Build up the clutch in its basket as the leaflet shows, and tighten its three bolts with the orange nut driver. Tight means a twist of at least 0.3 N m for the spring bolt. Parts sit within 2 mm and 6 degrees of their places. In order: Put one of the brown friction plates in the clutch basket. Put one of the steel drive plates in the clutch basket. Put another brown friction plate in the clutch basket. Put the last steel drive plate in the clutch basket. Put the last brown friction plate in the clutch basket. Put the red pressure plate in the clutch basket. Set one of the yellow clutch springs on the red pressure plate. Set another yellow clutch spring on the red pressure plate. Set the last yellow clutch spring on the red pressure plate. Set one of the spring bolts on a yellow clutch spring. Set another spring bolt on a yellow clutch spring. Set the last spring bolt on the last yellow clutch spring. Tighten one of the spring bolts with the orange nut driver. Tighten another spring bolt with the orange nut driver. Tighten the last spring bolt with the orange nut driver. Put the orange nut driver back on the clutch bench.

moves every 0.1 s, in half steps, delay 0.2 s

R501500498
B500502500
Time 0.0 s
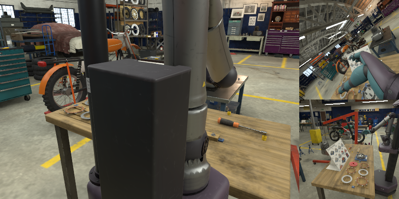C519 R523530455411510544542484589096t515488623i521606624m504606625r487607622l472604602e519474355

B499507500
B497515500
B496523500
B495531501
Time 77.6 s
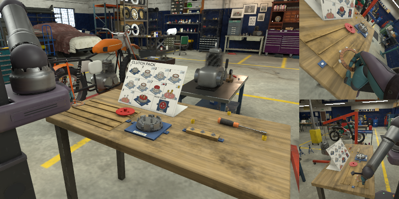C519 R378606538500600500593500464006t518532606i518562609m507544567r490541560l479541554e354482494

R639470452520532497500
R650466444526536497500t500502499i500495497
R657464440530538496500
R658464438531538495500e549458489
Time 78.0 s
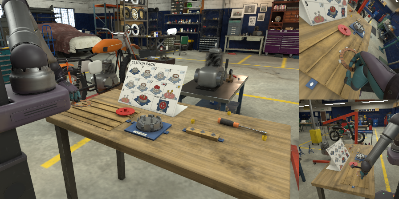C519 R393603533501600506588502453006t518532606i518562609m507544567r490541560l479541554e359477494

R660464439529538492500
R659466441528538491500
R661470441519540491500
R663472442509540492500
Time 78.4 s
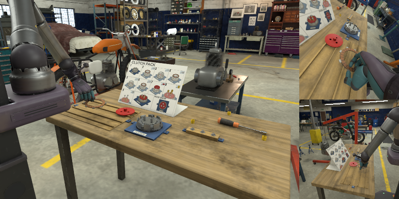C519 R419597525506597522577509437006t518532606i518562608m507544567r490541560l479541554e366470492

R665476444493542496500
R668480445484542499500e619512543
R670484446476542503500
R672488447475542507500
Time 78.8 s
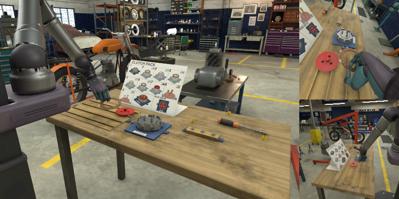C519 R445593516515595526562511422006t518532606i518562608m507544567r490541560l479541554e377468495

R670494446474542509500
R663504448477540508500
R648530452481536507500
R628554456488530505500
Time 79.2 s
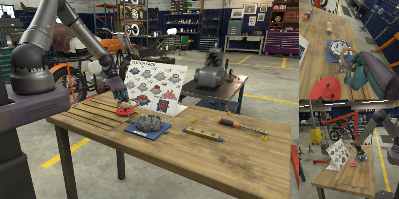C519 R472591507516598509542501409006t518532606i518562608m507544567r490541560l479541554e399472502

R596562466493522502500
R566558476498516499500
R537538486
hold
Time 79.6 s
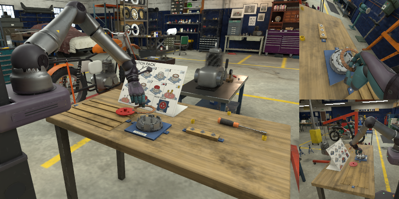C519 R493598500513599498525494403006t518532606i518562608m507544567r490541560l479541554e418485507

hold
hold
R501500498
hold
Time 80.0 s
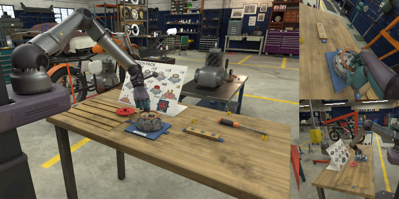C519 R498602498514599497521494402006t518532606i518562608m507544567r490541560l479541554e423490508

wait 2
R499500496
R499504496
R499506496500498500500
R499510498
R499510498501498498500
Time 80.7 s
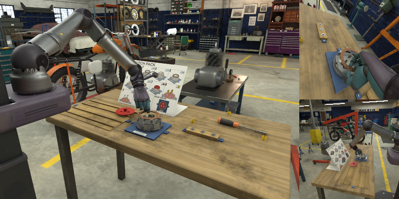C519 R498603498514599497521494402006t518532606i518562608m507544567r490541560l479541554e423490508

R499512496501498498500
R499512496
R499512496502498499500
R501512498
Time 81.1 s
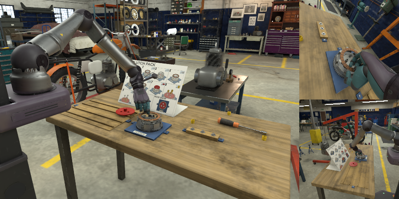C519 R498605498515599497522494403006t518532606i518562608m507544567r490541560l479541554e423491509

R499512498
R499512496
R501512496
R501512498
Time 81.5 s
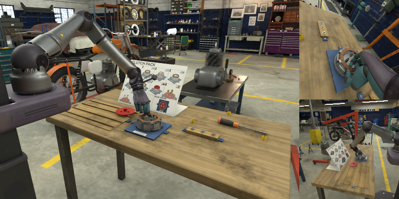C519 R498607498515599498523495403006t518532606i518562608m507544567r490541560l479541554e423492509

R501510498
R501508498
hold
hold
